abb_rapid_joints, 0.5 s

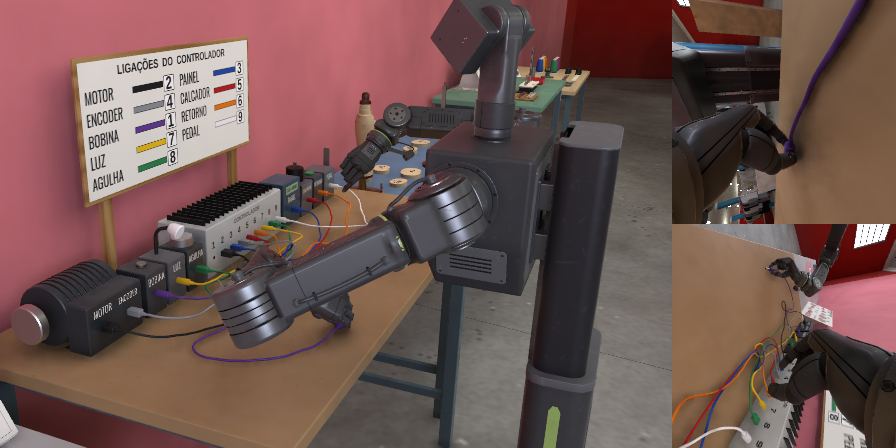R joints 116 95 -115 109 126 -57 -104, 450 -369 170, 58 5 -81, -9 100 0, 14, tips 12 21 104, 13 58 105, 6 36 62, -8 34 55, -18 33 50. L joints 62 40 -90 108 122 -69 -147, 308 17 11, -7 -71 -70, 100 -8 -2, 1, tips 12 -30 104, 14 -50 105, 6 -36 59, -9 -34 53, -18 -33 48. Torso joints 707. Base. Camera -153 1185 652, 36 -87 -33, -92 -38 2
T_ROB_R: MoveAbsJ [116.0,94.6,-115.3,109.0,126.0,-57.1,-103.8], vmax, fine, tool0;
T_ROB_R: g_MoveTo 13.7;
T_ROB_R: Set_thumb [12.5,20.7,104.4];
T_ROB_R: Set_index [12.7,57.7,105.4];
T_ROB_R: Set_middle [5.7,36.3,61.7];
T_ROB_R: Set_ring [-8.3,33.6,55.5];
T_ROB_R: Set_little [-18.1,33.0,50.0];
T_ROB_L: MoveAbsJ [62.1,40.0,-90.3,108.0,121.6,-68.6,-146.8], vmax, fine, tool0;
T_ROB_L: g_MoveTo 1.3;
T_ROB_L: Set_thumb [12.2,-29.5,104.1];
T_ROB_L: Set_index [13.6,-50.5,105.3];
T_ROB_L: Set_middle [5.7,-36.5,59.1];
T_ROB_L: Set_ring [-8.7,-34.0,52.8];
T_ROB_L: Set_little [-17.8,-32.9,47.6];
Set_torso [707.1];
Set_base [0.0,0.0,0.0];

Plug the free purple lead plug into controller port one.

T_ROB_R: g_MoveTo 14.2;
T_ROB_R: Set_thumb [12.6,20.7,104.4];
T_ROB_R: Set_index [12.5,56.9,105.3];
T_ROB_R: Set_middle [5.7,36.4,61.9];
T_ROB_R: Set_ring [-8.3,33.5,55.5];
T_ROB_R: Set_little [-17.6,33.2,49.5];
T_ROB_L: MoveAbsJ [62.5,40.2,-90.1,108.6,121.7,-68.6,-146.2], vmax, fine, tool0;
T_ROB_L: g_MoveTo 0.0;
T_ROB_L: Set_thumb [13.7,-40.5,100.6];
T_ROB_L: Set_index [14.8,-38.5,101.5];
T_ROB_L: Set_middle [5.8,-36.5,54.9];
T_ROB_L: Set_ring [-8.6,-34.5,49.0];
T_ROB_L: Set_little [-17.6,-33.4,44.9];
Set_base [0.0,0.1,0.0];
